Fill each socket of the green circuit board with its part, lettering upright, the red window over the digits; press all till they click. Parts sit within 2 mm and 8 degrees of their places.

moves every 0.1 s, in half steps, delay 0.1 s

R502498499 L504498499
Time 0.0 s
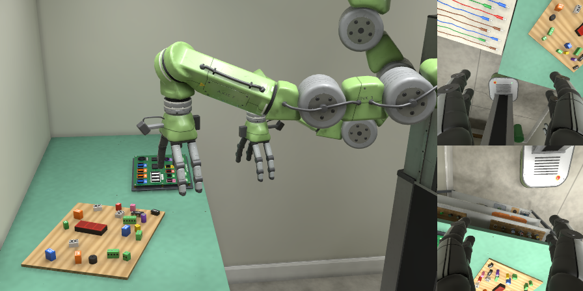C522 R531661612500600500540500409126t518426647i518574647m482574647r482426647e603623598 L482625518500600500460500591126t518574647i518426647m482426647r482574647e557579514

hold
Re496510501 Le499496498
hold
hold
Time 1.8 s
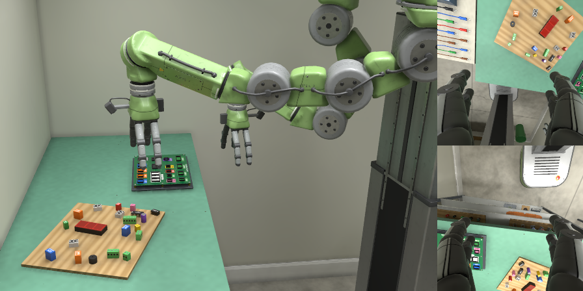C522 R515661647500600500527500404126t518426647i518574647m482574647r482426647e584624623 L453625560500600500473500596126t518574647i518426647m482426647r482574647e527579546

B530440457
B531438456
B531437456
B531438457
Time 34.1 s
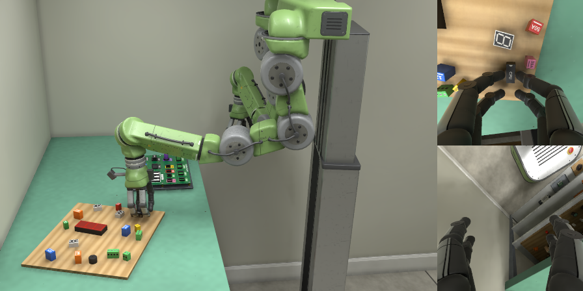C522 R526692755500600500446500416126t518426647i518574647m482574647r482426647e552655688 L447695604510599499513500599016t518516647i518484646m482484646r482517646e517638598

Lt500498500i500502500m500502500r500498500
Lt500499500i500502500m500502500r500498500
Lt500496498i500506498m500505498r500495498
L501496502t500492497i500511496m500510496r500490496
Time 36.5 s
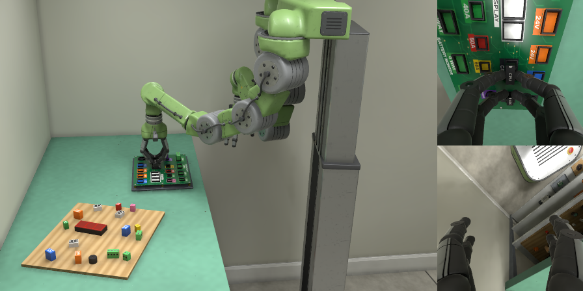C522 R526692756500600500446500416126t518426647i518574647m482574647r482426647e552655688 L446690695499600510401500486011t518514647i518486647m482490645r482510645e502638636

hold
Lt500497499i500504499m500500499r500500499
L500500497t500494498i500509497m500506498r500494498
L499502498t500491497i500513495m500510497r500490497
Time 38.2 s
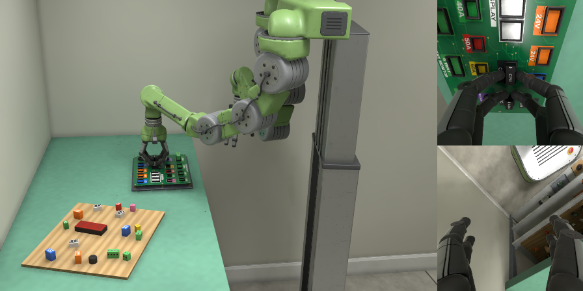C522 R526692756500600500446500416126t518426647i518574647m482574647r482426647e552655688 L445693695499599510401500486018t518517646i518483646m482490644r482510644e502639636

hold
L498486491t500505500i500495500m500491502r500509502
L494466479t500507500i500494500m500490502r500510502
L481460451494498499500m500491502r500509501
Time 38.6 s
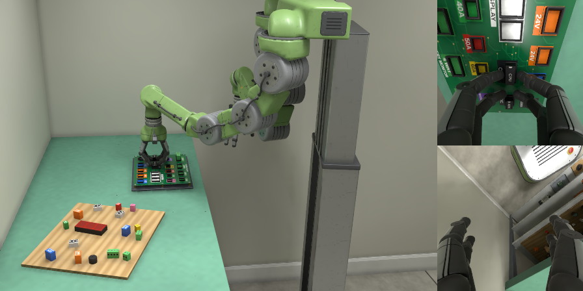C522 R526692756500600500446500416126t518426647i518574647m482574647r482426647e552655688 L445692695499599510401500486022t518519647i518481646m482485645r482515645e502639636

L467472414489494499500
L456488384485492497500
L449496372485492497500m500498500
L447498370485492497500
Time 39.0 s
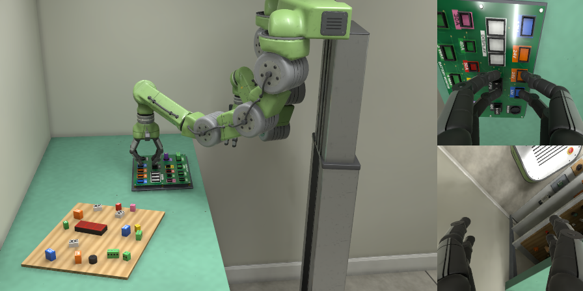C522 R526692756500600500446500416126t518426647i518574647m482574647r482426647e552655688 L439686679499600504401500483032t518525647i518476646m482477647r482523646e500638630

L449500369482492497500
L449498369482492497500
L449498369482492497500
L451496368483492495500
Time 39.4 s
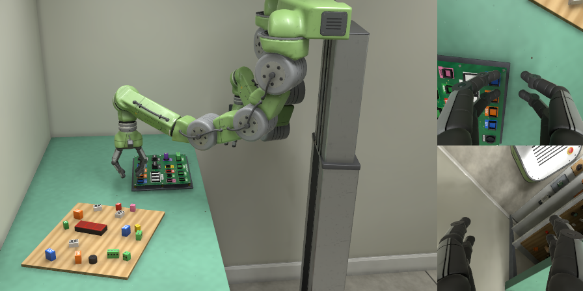C522 R526692756500600500446500416126t518426647i518574647m482574647r482426647e552655688 L428686652502600493403500477032t518525647i518476646m482475646r482524646e495637622

L451496368483492495500
L451496375485492497500
L456498384485494497500
L465504405486494498500
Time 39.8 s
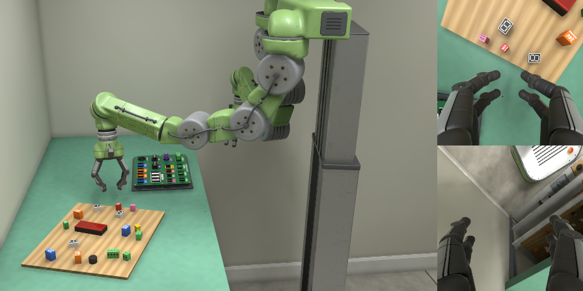C522 R526692755500600500446500416126t518426647i518574647m482574647r482426647e552655688 L418686625506598482404501471032t518525647i518476646m482475646r482524646e487632613

L475510430490496500500
L486510460494498499500
L496504483
hold
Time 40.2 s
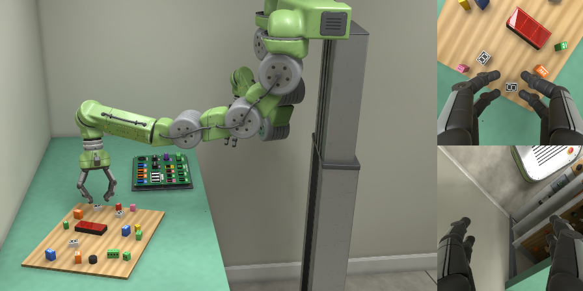C522 R526692755500600500446500416126t518426647i518574647m482574647r482426647e552655688 L412688610509597476405501469032t518525647i518476646m482475646r482524646e482630609

hold
hold
L501514502
L501526502t500497500i500502500m500502500r500499500
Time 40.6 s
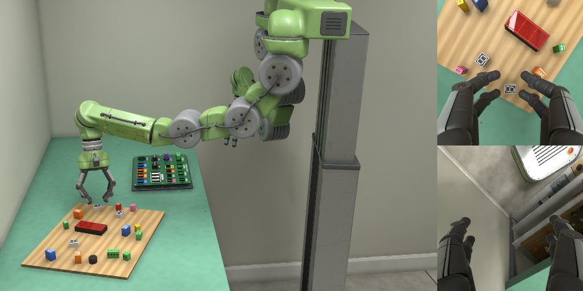C522 R526692755500600500446500416126t518426647i518574647m482574647r482426647e552655688 L412688609508597475405500469032t518525647i518476646m482475646r482524646e482630609

L501534502t500497499i500504499m500504499r500497499
L500530500501502502500t500494498i500509498m500509498r500492498
L503522500t500496500i500503500m500504500r500497500
L503510497i500501501m500502501r500498501
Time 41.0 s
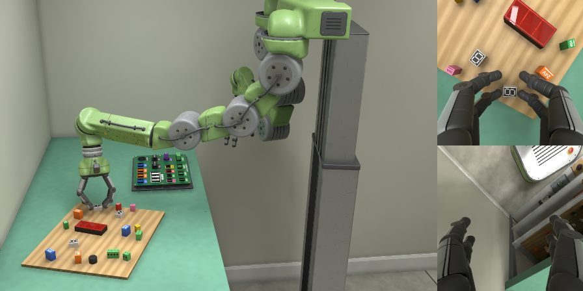C522 R526692755500600500446500416126t518426647i518574647m482574647r482426647e552655688 L411695610508597476405500469022t518520645i518482645m482481645r482519645e482632609

Lt500501500i500500501m500501500
Lt500498499i500506498m500507498r500494498
Lt500494498i500511496m500511496r500489496
L503496500m500511496
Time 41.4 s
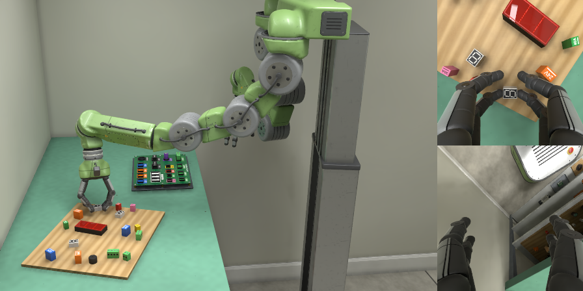C522 R526692755500600500446500416126t518426647i518574647m482574647r482426647e552655688 L411695610508597476405500469020t518519645i518483646m482481646r482520646e482632609

L508474507t500495499i500508498m500512496r500488497
L515452519t500497499i500504499
L533446548500504500500t500505502i500490504m500499501r500500501
L551456580500508500500r500500501
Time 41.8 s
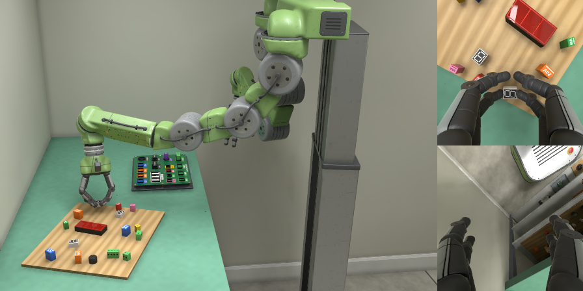C522 R526692755500600500446500416126t518426647i518574647m482574647r482426647e552655688 L413689612507597476405500470003t518512644i518493642m482482646r482519646e485632611

L567474603499508498500m500500501
L572490612499508498500t500502501
L573498616499510498500
L571500615500510500500r500498500
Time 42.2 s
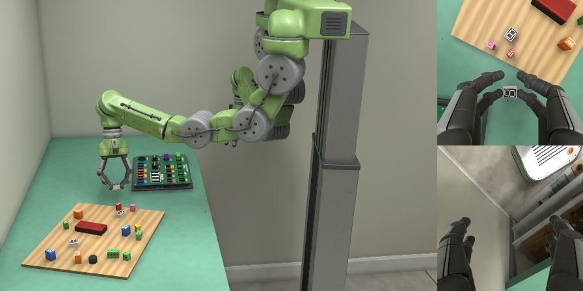C522 R526692756500600500446500416126t518426647i518574647m482574647r482426647e552655688 L426685634506597475403499476020t518518646i518482646m482480647r482520647e494634620

L573500613502508499500m500502500
L573500611502508499500
L568502604502508499500r500498499
L563510595502508499500
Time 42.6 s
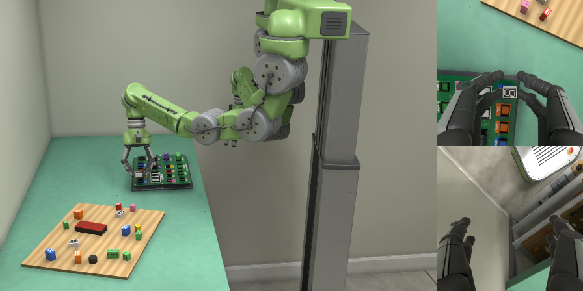C522 R526692756500600500446500416126t518426647i518574647m482574647r482426647e552655688 L441685658504597474402499482020t518518646i518482646m482480647r482519647e501634630

L546520571502506499500m500503499
L528526542r500498499
L513518516
L504506502m500503499r500497499
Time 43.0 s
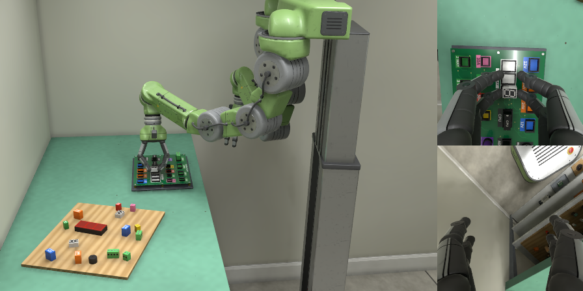C522 R526692756500600500446500416126t518426647i518574647m482574647r482426647e552655688 L449689670504596474401500486020t518518646i518482646m482481647r482519647e503635634

hold
hold
L502498499500502500500
Lm500503498
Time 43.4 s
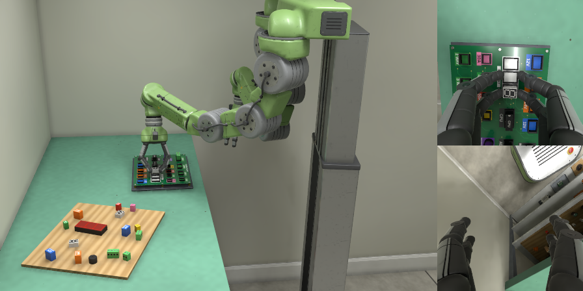C522 R526692755500600500446500416126t518426647i518574647m482574647r482426647e552655688 L449690671504597475401500486020t518518646i518482646m482481647r482519647e503636635

L502498499500500500500
L502500499500498500500r500496499
Lm500503499
L502504499500498500500m500504499
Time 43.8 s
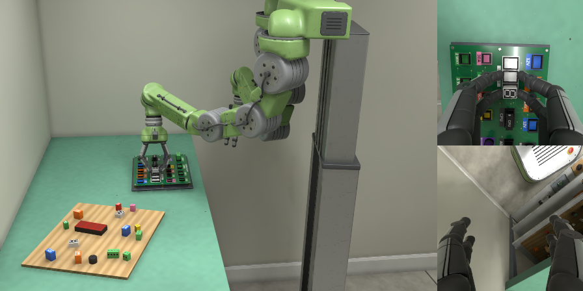C522 R526692756500600500446500416126t518426647i518574647m482574647r482426647e552655688 L449690671504597474401500486020t518518646i518482646m482481646r482519647e503636635

L502506499
L502506499
L502504499t500502500i500497500m500501500r500499499
hold
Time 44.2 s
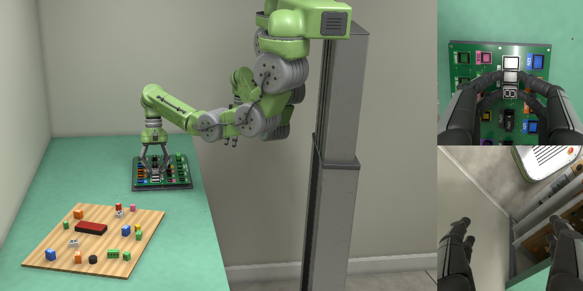C522 R526692756500600500446500416126t518426647i518574647m482574647r482426647e552655688 L449691671504597474401500485020t518518646i518482646m482481646r482519647e503636635

L502500499t500504500i500496500m500498500r500501499
Li500497500m500498500r500502500
Lm500497500r500502500
Lr500502500
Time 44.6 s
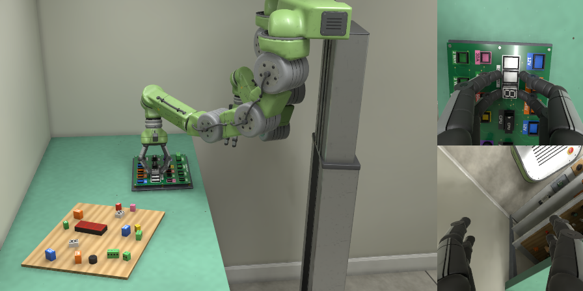C522 R526692756500600500446500416126t518426647i518574647m482574647r482426647e552655688 L449691672504597474401500485028t518522647i518478646m482479646r482520646e503636635

L500488490501496502500
L498468476501490502500
L490462446500478500500t500502500i500498500m500498500r500503500
L483472411500464500500
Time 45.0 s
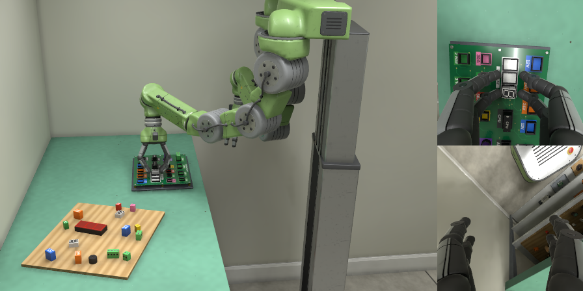C522 R526692756500600500446500416126t518426647i518574647m482574647r482426647e552655688 L448687669504597475402499480029t518523647i518477647m482477646r482522646e503635632

L477488385499452498500
L474496375499448498500
L471498374499446498500
L471498374500446500500
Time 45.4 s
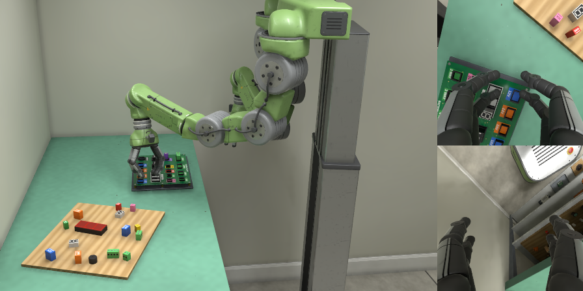C522 R526692755500600500446500416126t518426647i518574647m482574647r482426647e552655688 L444685649512597477412500453033t518525647i518475647m482476647r482525646e502635622

L471498374500446500500
L473500373499446498500
L472502379497448500500
L474502388498452501500
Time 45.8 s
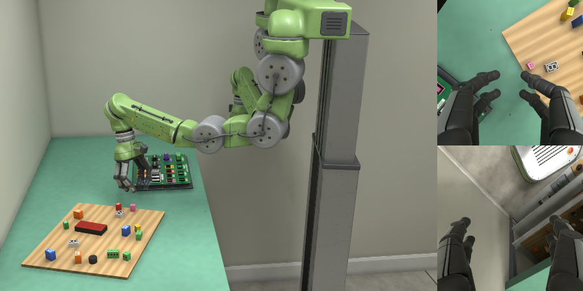C522 R526692756500600500446500416126t518426647i518574647m482574647r482426647e552655688 L438685623520597484437501422033t518525647i518475647m482476647r482525646e499635610

L480506408498460501500
L486514434500470500500
L490512462498482501500
L497506484
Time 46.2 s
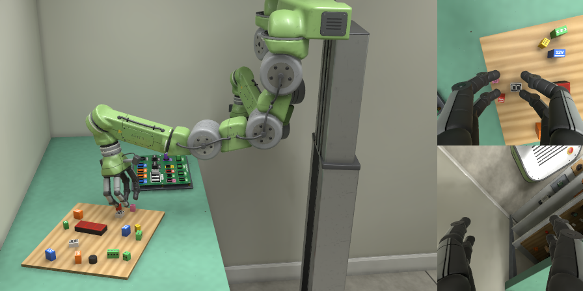C522 R526691755500600500446500416126t518426647i518574647m482574647r482426647e552655688 L434687604524597491462501407033t518525647i518475647m482476647r482525646e495636601

hold
hold
hold
L502512499
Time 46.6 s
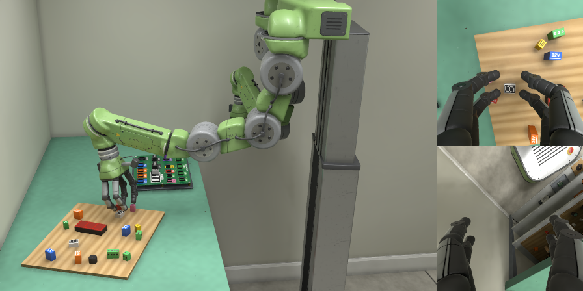C522 R526692755500600500446500416126t518426647i518574647m482574647r482426647e552655688 L433688602524597491465500406033t518525647i518475647m482476647r482525646e494637600

L502526499t500497500i500503500m500502500r500498500e498510501
L503532500i500504499m500504499e500508500
L501530502t500494498i500509497m500509497r500492498e500508500
L503522500t500496500i500504500m500504500r500497500
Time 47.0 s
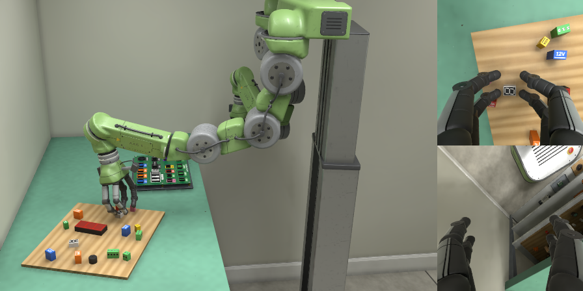C522 R526691755500600500446500416126t518426647i518574647m482574647r482426647e552655688 L433693602524597491465500406027t518522646i518478646m482478646r482523646e495638600

L502510499r500497501
Lt500500501i500500501r500499500
Lt500497498i500505498m500506498r500493498
Lt500494497i500510496m500511496r500489496
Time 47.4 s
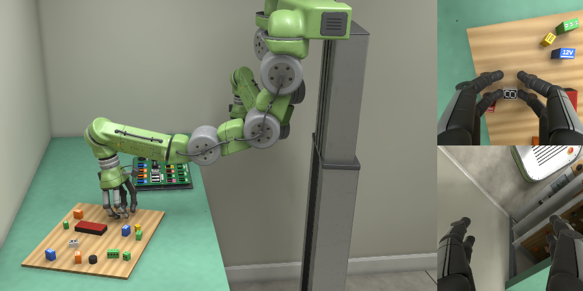C522 R526692755500600500446500416126t518426647i518574647m482574647r482426647e552655688 L433695602524597491465500406021t518519646i518481646m482481646r482520646e495639600

L503496500
Re500502500 L503474503500502500500t500495499i500508498m500512496r500488496e498476501
L504452512500506500500i500504499
L515446544500522500500
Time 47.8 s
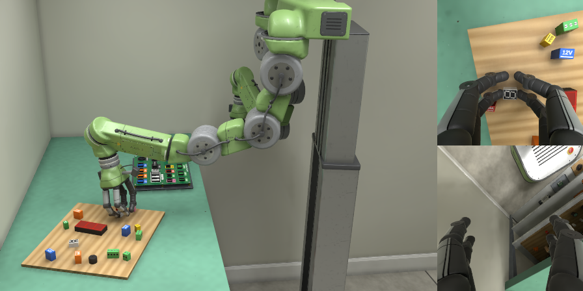C522 R526691755500600500446500416126t518426647i518574647m482574647r482426647e552656688 L433692602524597491464500407003t518512644i518492642m482482645r482519645e495635601

L527458578500540500500t500507503i500489504m500499501r500500501
L534474603500552500500r500500502
L536490615500558500500m500499501
L537498619500560497500
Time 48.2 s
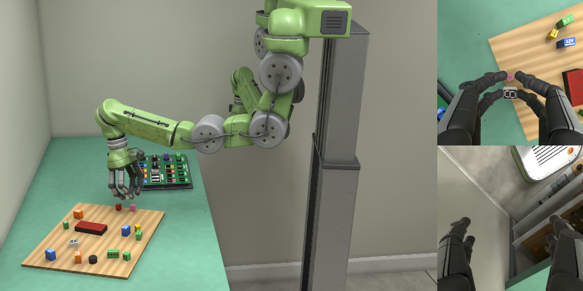C522 R526691755500600500446500416126t518426647i518574647m482574647r482426647e552656688 L437685616520597485443499418015t518516646i518485645m482481646r482520647e499632607

L537498619500558497500r500498500
L535498621502558499500m500501500
L535500618501558502500m500502500r500498499
L533504612501556502500r500498499
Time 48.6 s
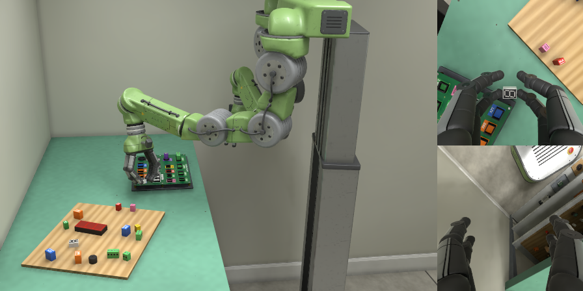C522 R526692756500600500446500416126t518426647i518574647m482574647r482426647e552656688 L445685644512596476411500454020t518518647i518482646m482480647r482519648e504631621

L530512601502550499500r500498499
L520520573502536499500m500503500r500498499
L514526543503522500500m500503499
L505518516r500498499
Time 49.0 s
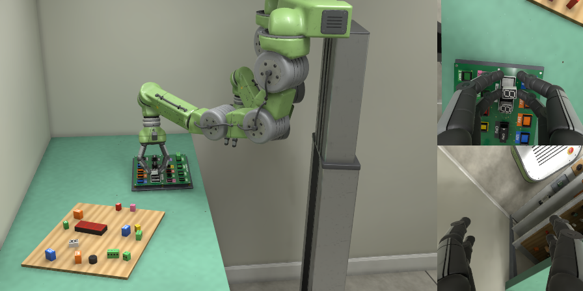C522 R526692756500600500446500416126t518426647i518574647m482574647r482426647e552656688 L450688663504596473401500484020t518518647i518482646m482480648r482519647e506633630

Lm500503499
L500498497m500503499
Lr500497499
hold
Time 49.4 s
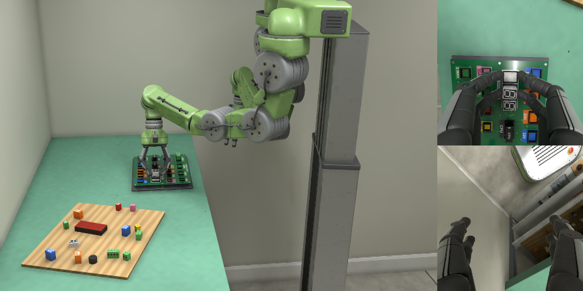C522 R526692755500600500446500416126t518426647i518574647m482574647r482426647e552656688 L450690664503597474401500486020t518518647i518482646m482481647r482519647e506633630

L502502499
L502506499500498500500
L502508499m500504499
L502508496500498500500t500503500i500497500m500501498r500499499
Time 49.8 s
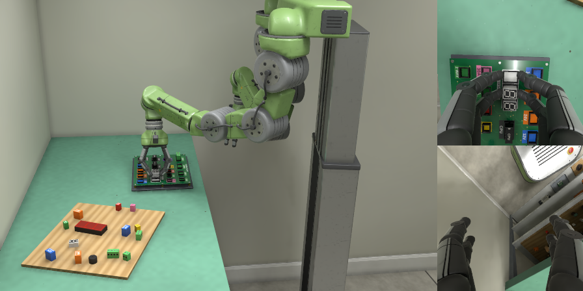C522 R526692756500600500446500416126t518426647i518574647m482574647r482426647e552656688 L450691665504597474401500485020t518518647i518482646m482481647r482519647e506634630

hold
L502502499m500500499r500500499
L502500499t500503500i500497500m500498499r500502499
Lt500502500m500497500
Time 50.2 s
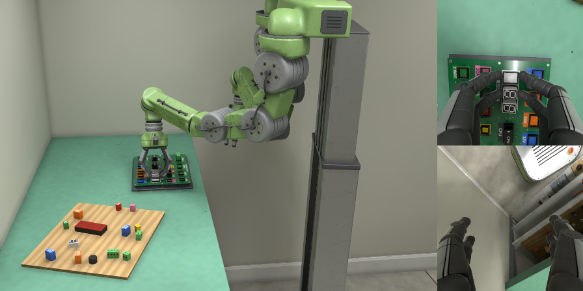C522 R526692756500600500446500416126t518426647i518574647m482574647r482426647e552656688 L450692665504597474401500485026t518522647i518479646m482480646r482520646e506634630

Lr500502500
L500494497t500502500i500498500m500496501r500503501
L498472491r500503501
L492450478
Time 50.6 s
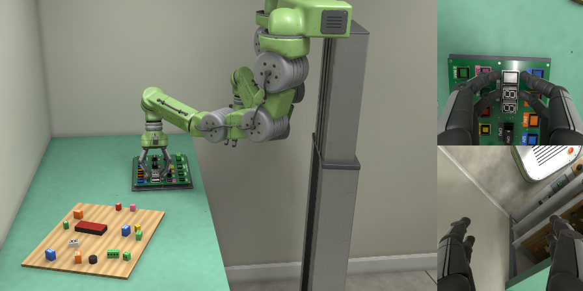C522 R526692756500600500446500416126t518426647i518574647m482574647r482426647e552656688 L450690664504597474401500485031t518524647i518476646m482476646r482523646e506633630

L478454441503500500500
L462474402506498501500
L454490378
L450496374503498500500
